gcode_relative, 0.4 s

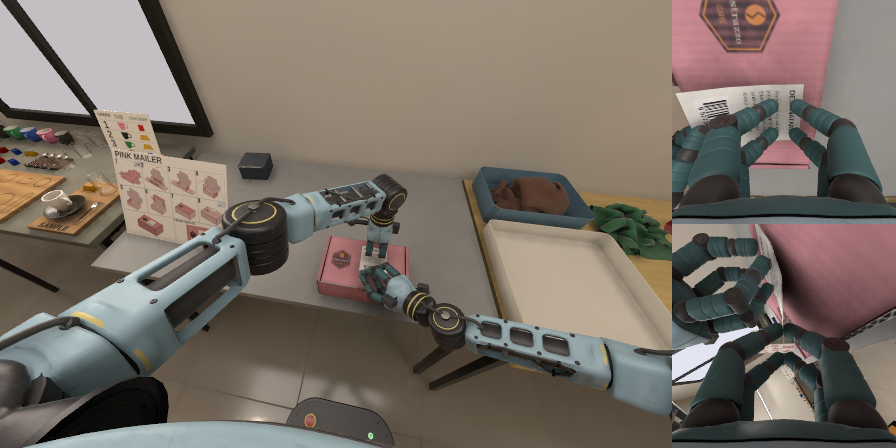R 453 -16 924, 60 71 -37, -53 0 -85, 0, tips 19 -7 130, 19 6 130, -19 6 130, -19 -6 130. L 549 -26 905, -1 0 -100, 100 0 -1, 11, tips 18 14 131, 19 -14 131, -19 -14 131, -19 14 131. Base. Camera 131 13 1481, 65 12 -75, 19 -98 0

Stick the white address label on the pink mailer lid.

T1 G91 G1 X-0.4 Y0.1 Z0.2
T1 M100 (thumb) 0.0 1.4 0.1
T1 M100 (index) 0.0 -1.4 0.2
T1 M100 (middle) 0.0 -1.5 0.1
T1 M100 (ring) 0.0 1.5 0.1
T2 G91 G1 X-1.1 Y0.8 Z-10.2 A0.0 B0.0 C0.0 S11.7
